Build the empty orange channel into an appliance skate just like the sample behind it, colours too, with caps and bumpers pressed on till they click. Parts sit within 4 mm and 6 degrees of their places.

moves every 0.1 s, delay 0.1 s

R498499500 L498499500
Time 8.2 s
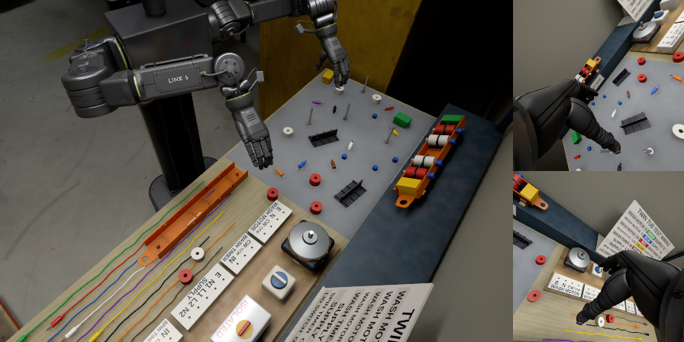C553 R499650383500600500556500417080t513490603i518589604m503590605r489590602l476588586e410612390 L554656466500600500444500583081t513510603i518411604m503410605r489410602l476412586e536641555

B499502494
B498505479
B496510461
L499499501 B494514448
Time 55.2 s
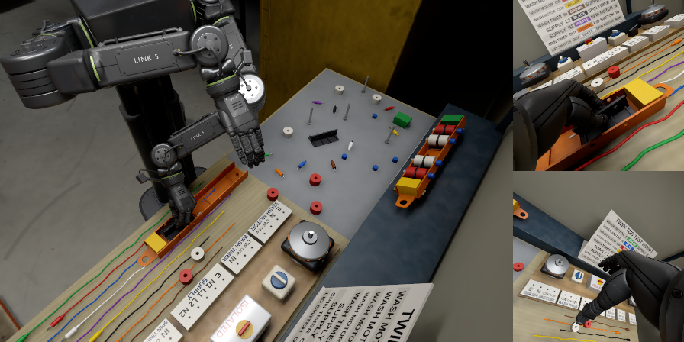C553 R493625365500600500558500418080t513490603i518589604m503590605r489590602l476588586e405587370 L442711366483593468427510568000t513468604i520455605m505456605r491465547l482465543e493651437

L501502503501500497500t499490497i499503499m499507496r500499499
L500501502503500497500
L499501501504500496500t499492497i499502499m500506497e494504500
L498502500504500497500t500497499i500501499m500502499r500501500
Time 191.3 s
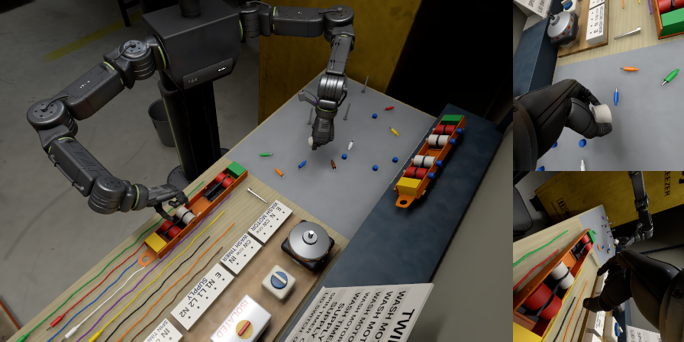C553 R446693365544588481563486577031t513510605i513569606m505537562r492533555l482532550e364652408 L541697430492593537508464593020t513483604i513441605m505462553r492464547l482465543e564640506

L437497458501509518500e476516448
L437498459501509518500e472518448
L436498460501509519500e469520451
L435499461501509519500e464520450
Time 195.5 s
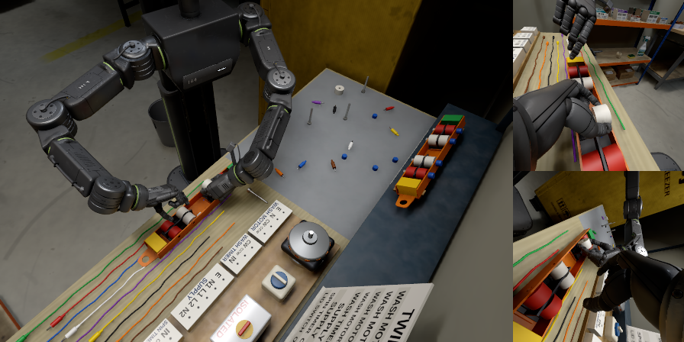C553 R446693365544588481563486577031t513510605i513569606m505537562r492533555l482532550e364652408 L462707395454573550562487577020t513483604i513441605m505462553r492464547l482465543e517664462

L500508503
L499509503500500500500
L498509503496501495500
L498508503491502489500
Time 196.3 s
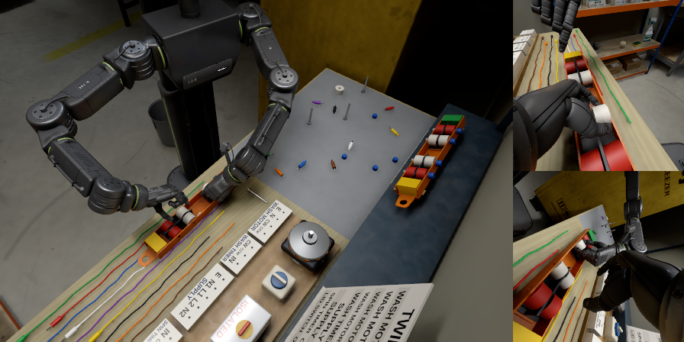C553 R446693365544588481563486577031t513510605i513569606m505537562r492533555l482532550e364652408 L461712396468585541562486577020t512483604i513440605m505462553r492464547l482465543e520661463

L499500503494501493500i500499500
Lt501502500i500499500
Lt500502500i500498500
Lt500505500i500494500m500500501r500500501l500500501
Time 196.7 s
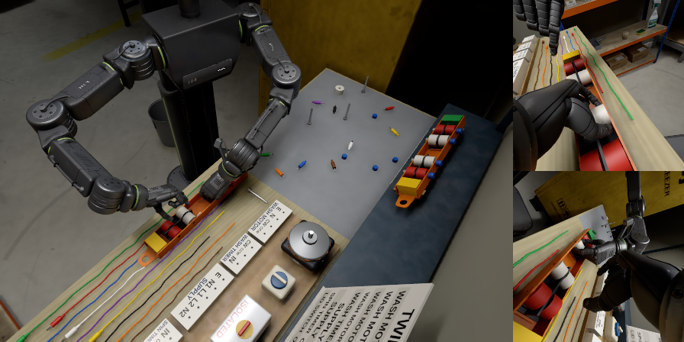C553 R446693365544588481563486577031t513510605i513569606m505537562r492533555l482532550e364652408 L461713396475590536562486577023t512486604i513438605m505462553r492464547l482465543e521659463

Lt500505500i500493500m500501505r500501504
Lr500501503l501502504
Lm500500505r500502503l501503504
Lm500500505r500502503l501501504
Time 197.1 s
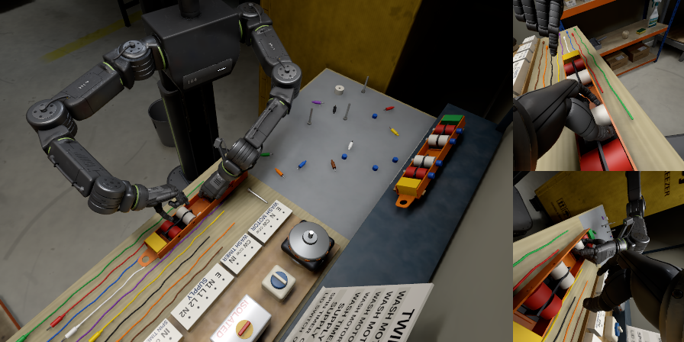C553 R446693365544588481563486577031t513510605i513569606m505537562r492533555l482532550e364652408 L461713396475590536562486577031t512490604i513431605m505463557r492465551l482466545e522659463

Ll500500503
Lm500501503r500500502
hold
Lr500500501l500500501
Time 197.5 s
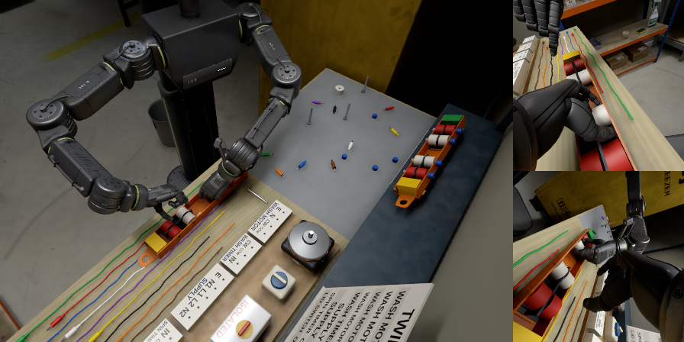C553 R446693365544588481563486577031t513510605i513569606m505537562r492533555l482532550e364652408 L461713396475590536562486577031t512491604i513431605m505464562r492467554l482467550e522659463

L500500501r500500501
hold
Lr500499501
L499499501
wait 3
L501489500
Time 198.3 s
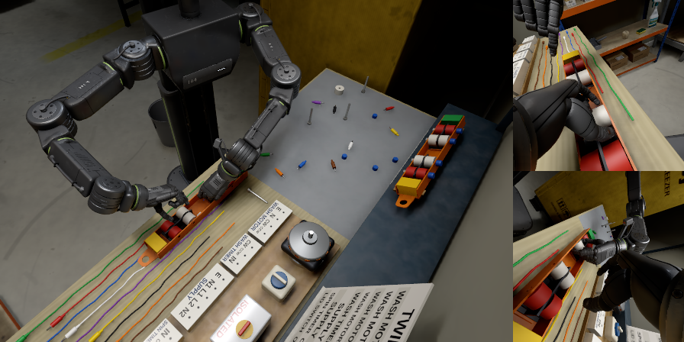C553 R446693365544588481563486577031t513510605i513569606m505537562r492533555l482532550e364652408 L461713396475590536562486577031t512491604i513431605m505464562r492466555l482467550e521660463

L502479500
L502467500
L501460501
L500460503
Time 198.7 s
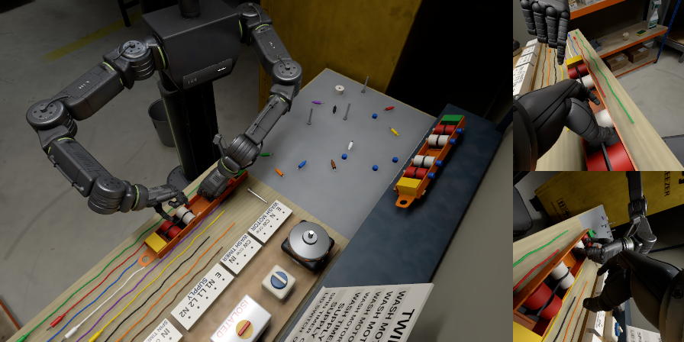C553 R446693365544588481563486577031t513510605i513569606m505537562r492533555l482532550e364652408 L461705396475590536562486577031t512491604i513431605m505464562r492466555l482467550e522656463

L499463503
L499475504
hold
hold
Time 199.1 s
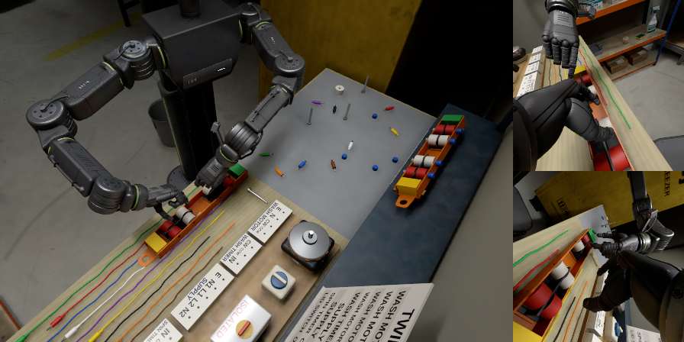C553 R446693365544588481563486577031t513510605i513569606m505537562r492533555l482532550e364652408 L461696396475590536562486577031t512491604i513431605m505464562r492466555l482467550e523651463

L501497502
hold
hold
B500499501
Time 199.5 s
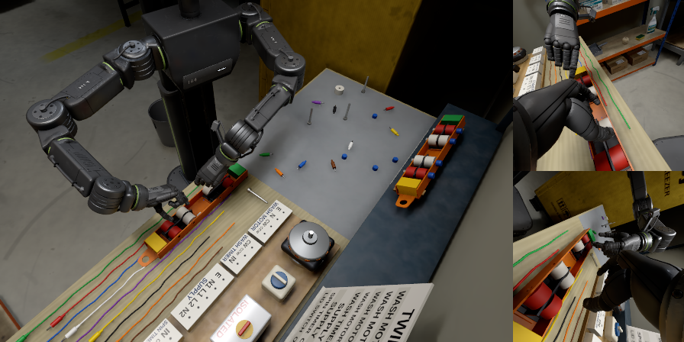C553 R446693365544588481563486577031t513510605i513569606m505537562r492533555l482532550e364652408 L461695396475590536562486577031t512491604i513431605m505464562r492466555l482467550e523651463

B503493506
B507482516
B513470528
B517460538
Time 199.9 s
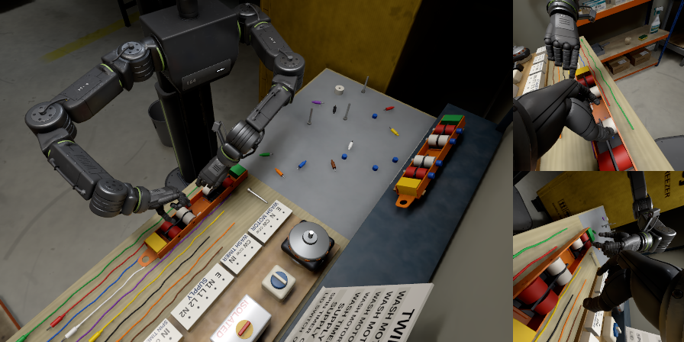C553 R449692360544588483559486580031t513510605i513569606m505537562r492533555l482532550e365652398 L463695392474590534559487580031t512491604i513431605m505464562r492466555l482467550e521651460

B520453544
B522449547
B523449547
B521453544
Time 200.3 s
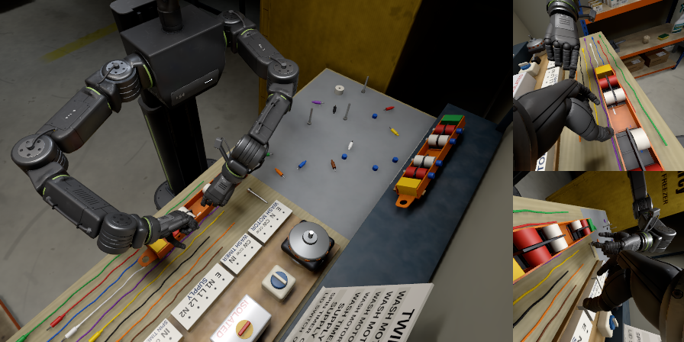C553 R458693342546588489548485587031t513510605i513569606m505537562r492533555l482532550e371652369 L468695375469590531547486587031t512491604i513431605m505464562r492466555l482467550e517651452

B517461537
B512470528
B507482517
hold
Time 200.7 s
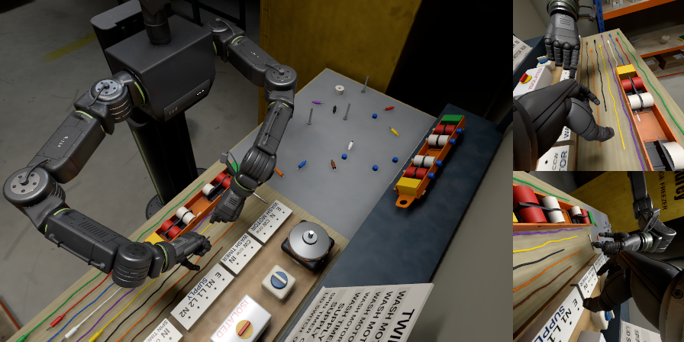C553 R466693332547588494540485591031t513510605i513569606m505537562r492533555l482532550e376651352 L473696365467590528539486591031t512491604i513431605m505464562r492466555l482467550e516651447

hold
L500499503
hold
hold
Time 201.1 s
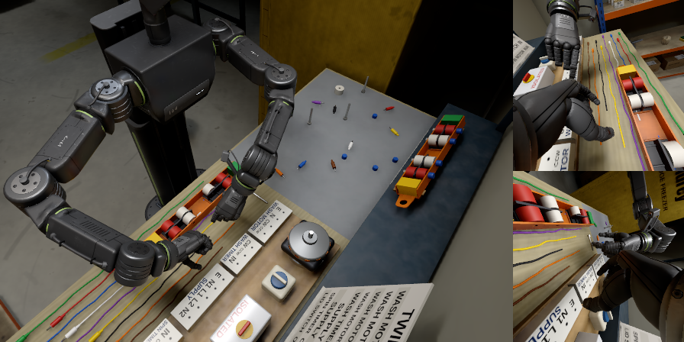C553 R467693333547588493540486591031t513510605i513569606m505537562r492533555l482532550e376651352 L473695366467590528539486591031t512491604i513431605m505464562r492466555l482467550e515651447

hold
hold
hold
hold
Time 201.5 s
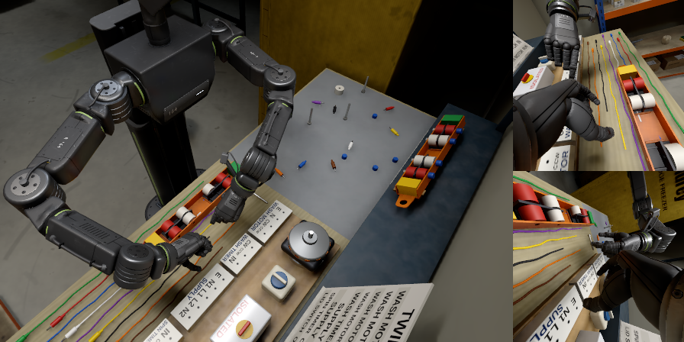C553 R466693332547588493540486591031t513510605i513569606m505537562r492533555l482532550e376652352 L473695366467590528539486591031t512491604i513431605m505464562r492466555l482467550e515651447

hold
hold
L508500515498500497500t500501500i500498500
L517501531497500495500
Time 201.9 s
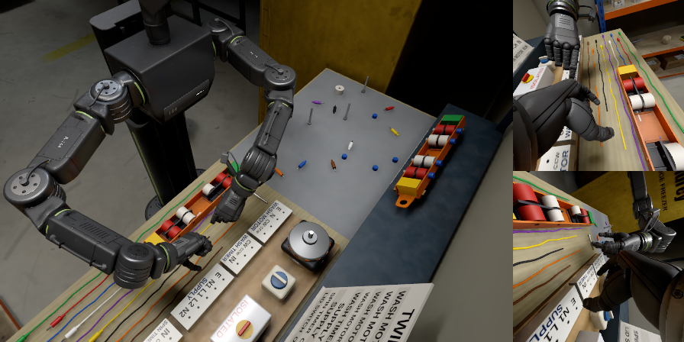C553 R466693332547588493540486591031t513510605i513569606m505537562r492533555l482532550e376652352 L473695366467590528539486591032t512491604i513431605m505464562r492466555l482467550e516651448

L526501548495501492500
L532501559494501490500e545486553
L535501565494501489500e544484560
L537501568494501489500e539482563
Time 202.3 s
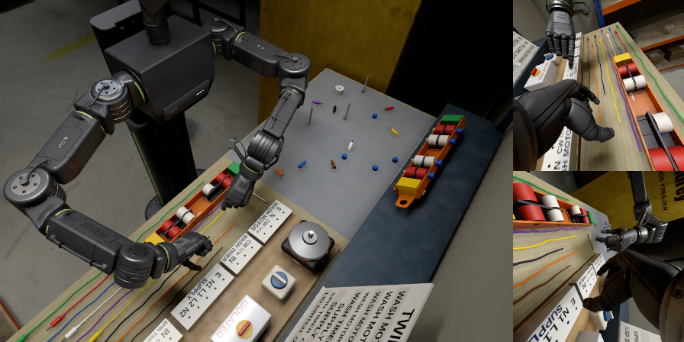C553 R467693332547588493540486591031t513510605i513569606m505537562r492533555l482532550e376651352 L483696382477595522538488592033t512492604i513429605m505464562r492466555l482467550e529647463

L537502570494502489500
L537502571494502488500
L537501571494502488500
L537501571494502488500e517491575
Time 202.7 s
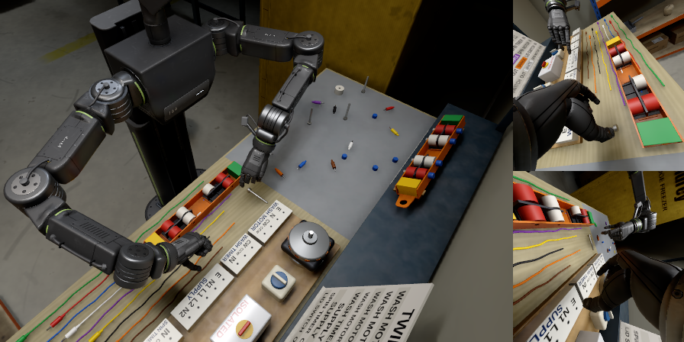C553 R466693332547588493540485591031t513510605i513569606m505537562r492533555l482532550e376652352 L495697403490598515538490592033t512492604i513429605m505464562r492466555l482467550e540643485

L536501571494501488500
L536502571494501488500
L536502570494501488500
L537502570494501488500
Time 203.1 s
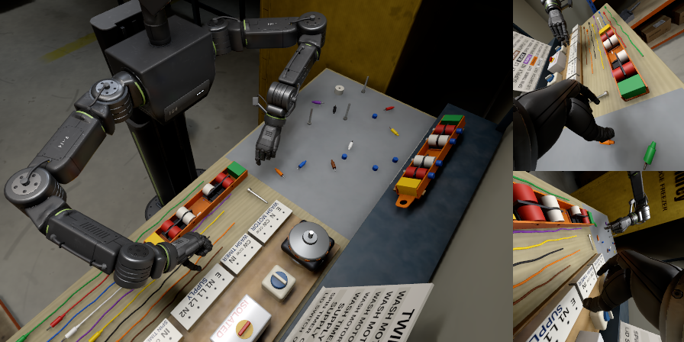C553 R466693332547588493540485591031t513510605i513569606m505537562r492533555l482532550e376652352 L507698424503600507538493592033t512492604i513429605m505464562r492466555l482467550e543642511

L537502570495501488500
L537502570495501487500e474508586
L537503570495502487500e466511586
L536503570494502487500
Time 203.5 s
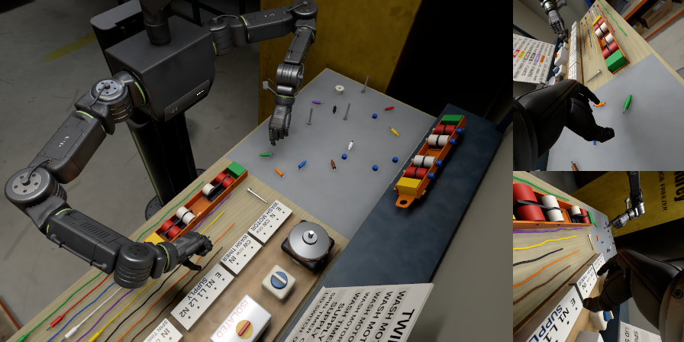C553 R467693332547588493540486591031t513510605i513569606m505537562r492533555l482532550e376652352 L519698445516599500538494592033t512492604i513429605m505464562r492466555l482467550e536645539

L537503570494501488500
L537503570494501488500
L538503570494501488500e434515565
L538504570494501487500e432518556
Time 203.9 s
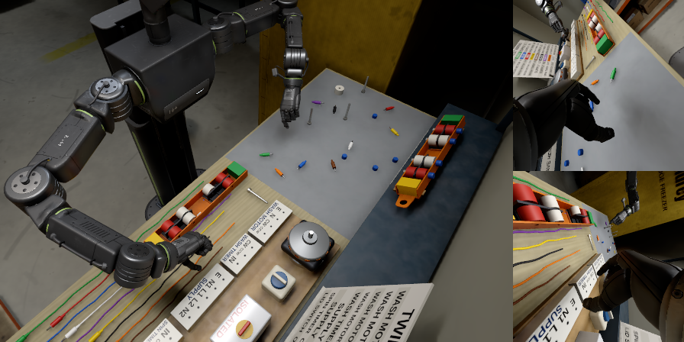C553 R467693332547588493540486591031t513510605i513569606m505537562r492533555l482532550e377651352 L531699466529596492539496592033t512492604i513429605m505464562r492466555l482467550e518649563

L538504570494501487500
L538505569494501487500
L539505569494501487500
L539505569494501487500e449516520
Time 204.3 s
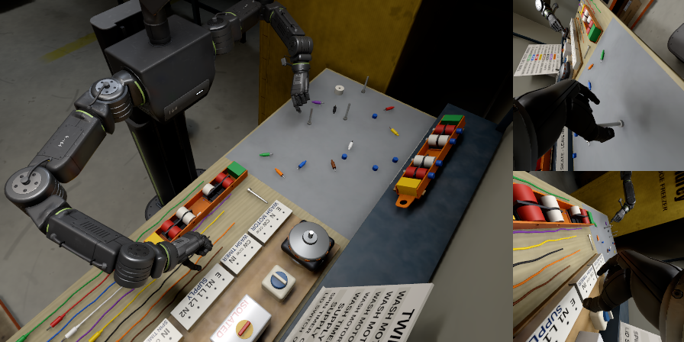C553 R467693332547588493540486591031t513510605i513569606m505537562r492533555l482532550e377652351 L544700487541590485540497592033t512492604i513429605m505464562r492466555l482467550e498654576

L540506569493500487500
L540507569493500488500
L541508568493500488500
L541509567494501487500
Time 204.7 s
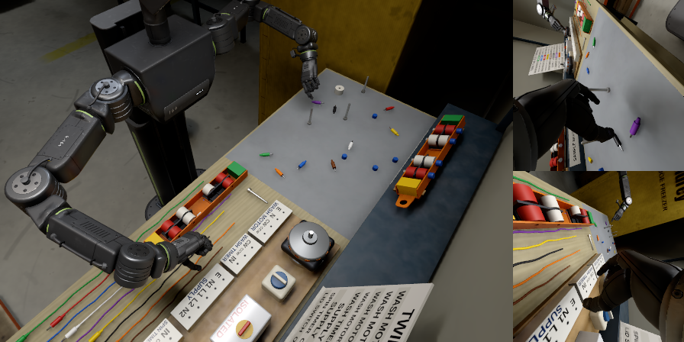C553 R467693332547588493540486591031t513510605i513569606m505537562r492533555l482532550e377652351 L557702508552582478540499592033t512492604i513429605m505464562r492466555l482467550e485659580

L543511564494501487500e494523497
L542513559494501488500
L538516543495500490500
L531517526497500493500
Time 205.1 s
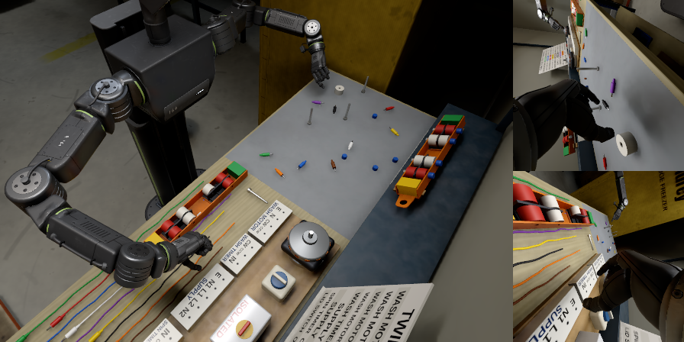C553 R467693333547588493540486591031t513510605i513569606m505537562r492533555l482532550e377652351 L571706526561574471541501591033t512492604i513429605m505464562r492466555l482467550e485666579

L520513512
L511507505
L504503502500499498500
hold
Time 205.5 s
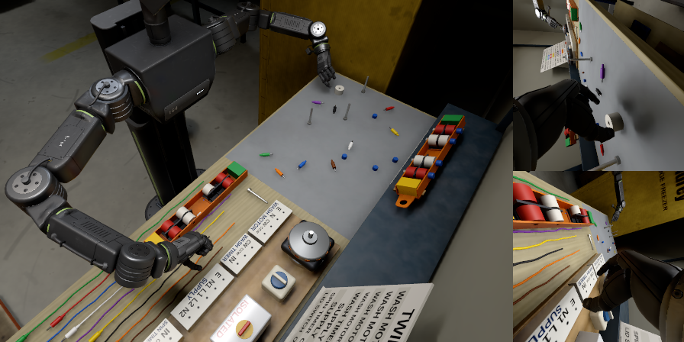C553 R467693332547588493540486591031t513510605i513569606m505537562r492533555l482532550e377652351 L576709529564571471541500591033t512492604i513429605m505464562r492466555l482467550e488668577

hold
L499499501
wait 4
L499499499
hold
L499500499
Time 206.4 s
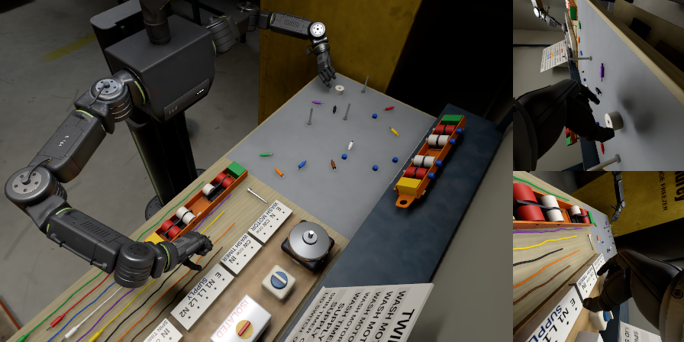C553 R467693332547588493540486591031t513510605i513569606m505537562r492533555l482532550e377652351 L576709529565570471541500591033t512492604i513429605m505464562r492466555l482467550e488668578

hold
hold
L499499500
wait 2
L503503498
L508508496
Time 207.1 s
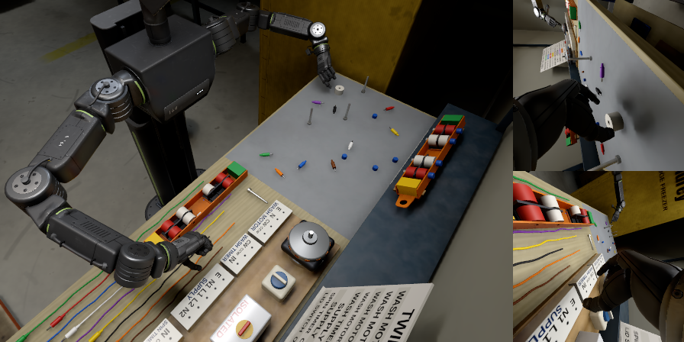C553 R467693332547588493540486591031t513510605i513569606m505537562r492533555l482532550e377652351 L576709529565570471541500591033t512492604i513429605m505464562r492466555l482467550e488668577

L512511495500500501500
L514513495
L513513495
L512514495501500500500t500497500i500503500
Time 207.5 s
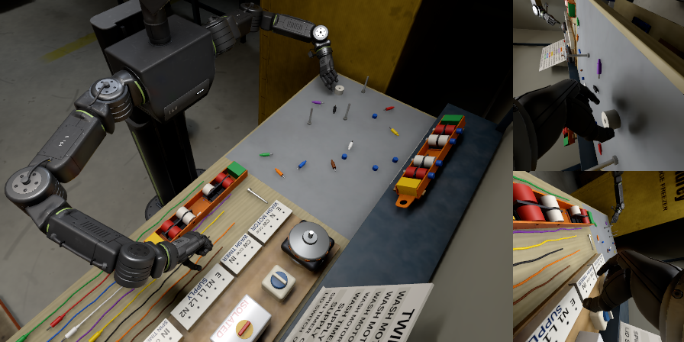C553 R467693332547588493540486591031t513510605i513569606m505537562r492533555l482532550e377652351 L580713527564571471541501591033t512492604i513429605m505464562r492466555l482467550e493668576

L510512495t500495500i500505500
L508509496t500495500i500505500
L505505498t500496500i500505500
Lt500496500i500505500
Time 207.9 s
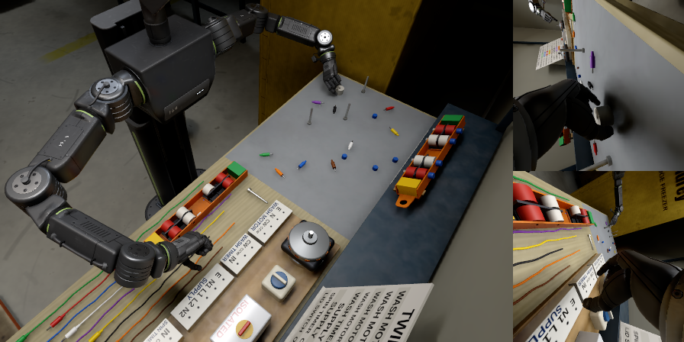C553 R467693332547588493540486591031t513510605i513569606m505537562r492533555l482532550e377652351 L583717526564571471541500591026t513487604i513434605m505464562r492466555l482467550e497668574

L500501500t500496500i500505500
Lt500496500i500505500
Lt500496500i500503500
Lt501494499i501506499
Lt501487497i502513497m500500498r500500498l500500498
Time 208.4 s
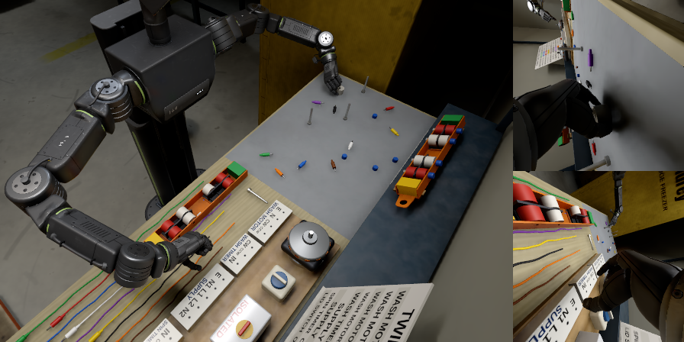C553 R467693332547588493540486591031t513510605i513569606m505537562r492533555l482532550e377652351 L584717526564571471541500591021t512484605i513438606m505464562r492466555l482467550e497668574

Lt502481495i503520494m500500497l501500498
Li502519495r500500497
Lt502481495i502520494m500500497l501499498
L499497500r500500498l500500498
L499488500t501481495m500500497r500500498l500500498
L498475498501501502500
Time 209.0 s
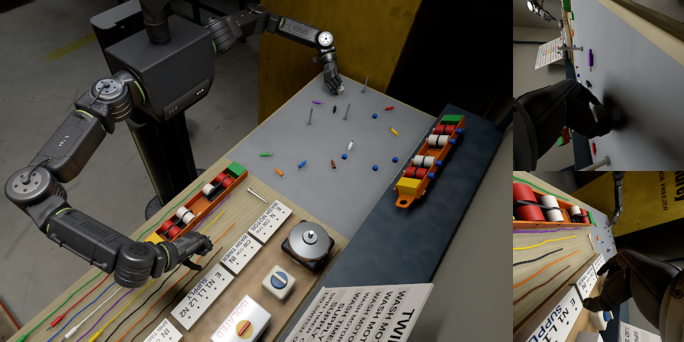C553 R467693332547588493540486591031t513510605i513569606m505537562r492533555l482532550e377652351 L584717526564571471541500591018t513482604i513440605m505464558r492466552l482467546e497667574

L491462490504501505500m500500497r500500498l500500498
L483454479506501509500
L472454466509501512500m500500498r500500498l500499498
L463458455510501514500
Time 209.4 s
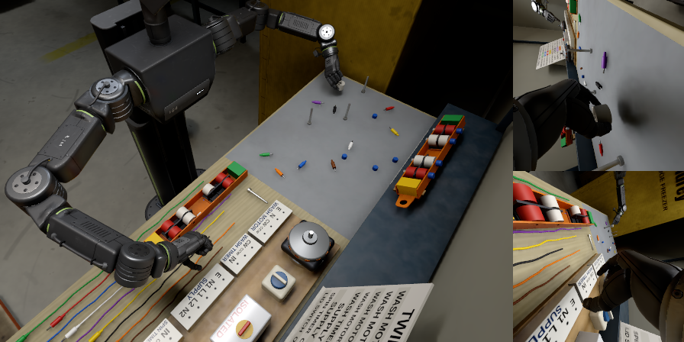C553 R467693333547588493540486591031t513510605i513569606m505537562r492533555l482532550e377652351 L581706522560576474542499591018t513482604i513440605m505464554r492466550l482467544e497662576

L457465448511501514500e508484499
L453471444510501515500m500499499r500499499l500499499
L451477442510501515500
L450482441510502515500
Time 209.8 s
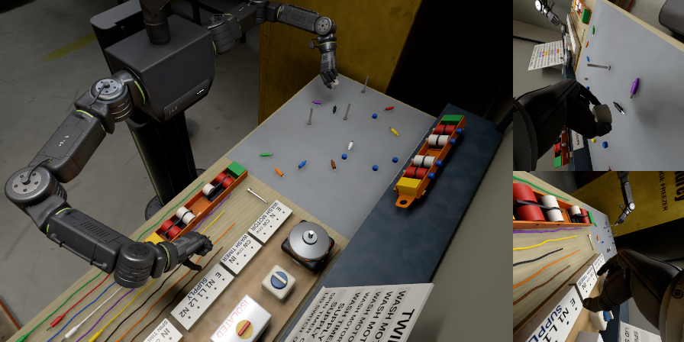C553 R467693332547588493540486591031t513510605i513569606m505537562r492533555l482532550e377652351 L568695506547587483543495590019t513482604i513440605m505463553r492466548l482465543e500657575

L449485441511502515500
L448488440511502516500t502481495r499499499
L448490440510501516500
L448492440510501516500
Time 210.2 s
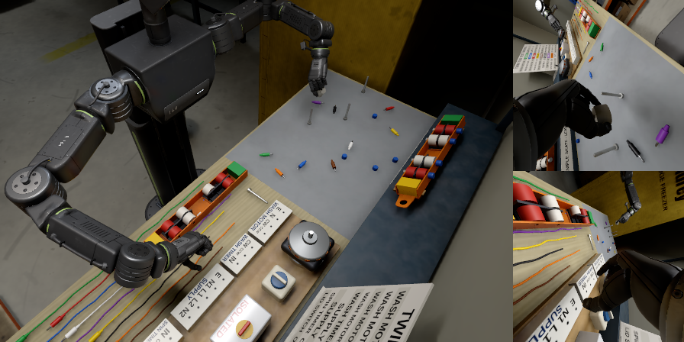C553 R467693332547588493540486591031t513510605i513569606m505537562r492533555l482532550e377652351 L552691488532594493545491589019t513482604i513440605m505463553r492465547l482465543e510651569

L448493440510501516500
L448494439510502515500
L448496439510502515500e548478443
L448497439510502515500
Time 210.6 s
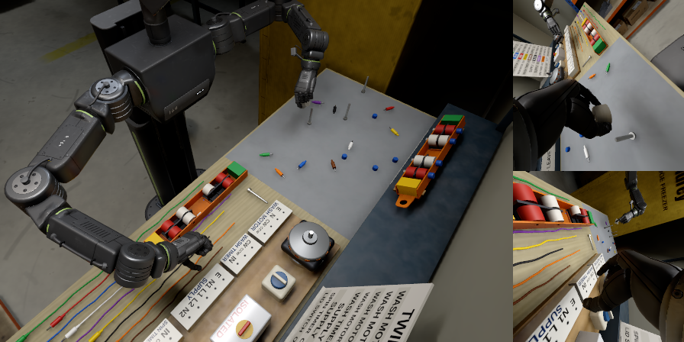C553 R467693332547588493540486591031t513510605i513569606m505537562r492533555l482532550e377652352 L536689469516599504548488587019t513482604i513440605m505463553r491465547l482465543e525645555

L448498439511501516500
L448500440511501516500
L448501440511501516500e530481418
L448502440510501515500
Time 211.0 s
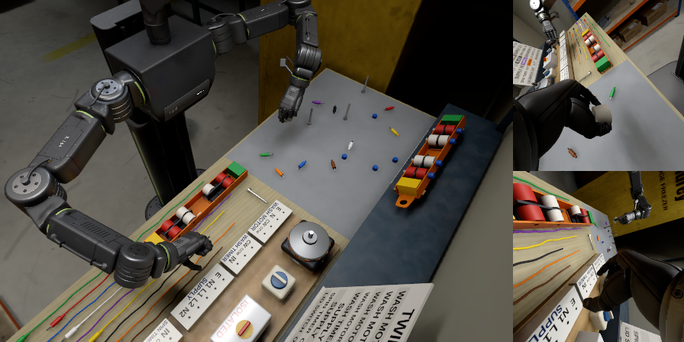C553 R467693332547588493540486591031t513510605i513569606m505537562r492533555l482532550e377652352 L519689450500599516551486585019t513482604i513440605m505463553r491465547l482465543e538639532

L448503440510501515500
L448504439510501515500
L448505439510501515500e503503414
L448506439510501516500e496506416
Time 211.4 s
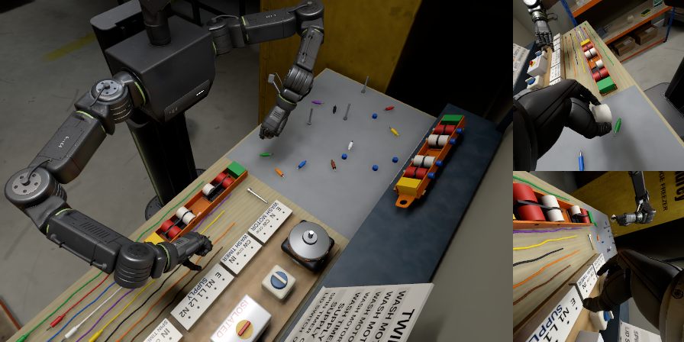C553 R466693332547588493540486591031t513510605i513569606m505537562r492533555l482532550e376652352 L503690431485595528555485582019t513482604i513440605m505463553r491465547l482465543e542637505

L448508440510500516500
L449510440510500515500
L449511440509500515500
L449513441509500515500e470529425
